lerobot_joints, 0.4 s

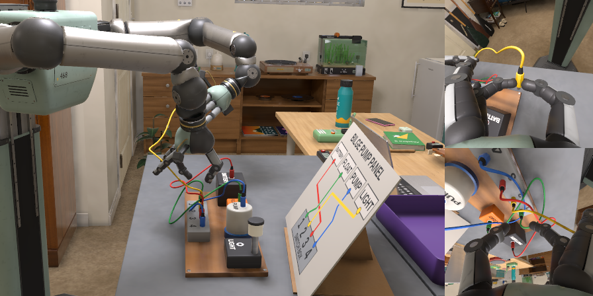R joints 102 43 -105 94 -67 21 -33, 570 -170 131, -1 34 -94, -100 4 3, 33, tips 0 -25 144, 23 101 130, 0 26 145, -23 102 129. L joints 96 35 -100 87 -69 61 85, 460 58 205, -58 -61 -54, -53 78 -33, 5, tips 0 13 129, 23 -78 145, 0 -10 130, -23 -78 145. Torso joints 695. Base. Camera 953 -1317 551, -26 92 -28, 96 28 3
{"right_j1.pos": 101.6, "right_j2.pos": 43.0, "right_j3.pos": -104.6, "right_j4.pos": 93.8, "right_j5.pos": -66.8, "right_j6.pos": 20.8, "right_j7.pos": -33.0, "right_grip.pos": 26, "right_thumb_x.pos": 0.0, "right_thumb_y.pos": -24.9, "right_thumb_z.pos": 143.9, "right_index_x.pos": 23.0, "right_index_y.pos": 101.4, "right_index_z.pos": 130.3, "right_middle_x.pos": 0.0, "right_middle_y.pos": 25.5, "right_middle_z.pos": 144.8, "right_ring_x.pos": -23.0, "right_ring_y.pos": 101.6, "right_ring_z.pos": 129.5, "left_j1.pos": 96.1, "left_j2.pos": 35.0, "left_j3.pos": -100.0, "left_j4.pos": 86.7, "left_j5.pos": -68.7, "left_j6.pos": 61.2, "left_j7.pos": 84.8, "left_grip.pos": 4, "left_thumb_x.pos": 0.0, "left_thumb_y.pos": 12.9, "left_thumb_z.pos": 128.6, "left_index_x.pos": 23.0, "left_index_y.pos": -77.8, "left_index_z.pos": 144.9, "left_middle_x.pos": 0.0, "left_middle_y.pos": -10.2, "left_middle_z.pos": 130.4, "left_ring_x.pos": -23.0, "left_ring_y.pos": -78.4, "left_ring_z.pos": 144.6, "t1.pos": 695.1, "forward.pos": 0.0, "left.pos": 0.0, "turn_left.pos": 0.0}

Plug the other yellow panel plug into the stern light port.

{"right_j1.pos": 109.1, "right_j2.pos": 47.8, "right_j3.pos": -100.9, "right_j4.pos": 113.2, "right_j5.pos": -68.3, "right_j6.pos": 16.7, "right_j7.pos": -27.2, "right_grip.pos": 27, "right_thumb_x.pos": 0.0, "right_thumb_y.pos": -27.5, "right_thumb_z.pos": 145.1, "right_index_x.pos": 23.0, "right_index_y.pos": 103.2, "right_index_z.pos": 129.5, "right_middle_x.pos": 0.0, "right_middle_y.pos": 26.2, "right_middle_z.pos": 146.8, "right_ring_x.pos": -23.0, "right_ring_y.pos": 103.0, "right_ring_z.pos": 129.1, "left_j1.pos": 96.0, "left_j2.pos": 35.0, "left_j3.pos": -100.0, "left_j4.pos": 86.7, "left_j5.pos": -68.7, "left_j6.pos": 61.2, "left_j7.pos": 84.8, "left_grip.pos": 0, "left_thumb_x.pos": 0.0, "left_thumb_y.pos": -3.2, "left_thumb_z.pos": 118.5, "left_index_x.pos": 23.0, "left_index_y.pos": -77.9, "left_index_z.pos": 144.8, "left_middle_x.pos": 0.0, "left_middle_y.pos": 18.8, "left_middle_z.pos": 103.5, "left_ring_x.pos": -23.0, "left_ring_y.pos": -78.5, "left_ring_z.pos": 144.4, "t1.pos": 695.3, "forward.pos": 0.2, "left.pos": 0.0, "turn_left.pos": 0.0}
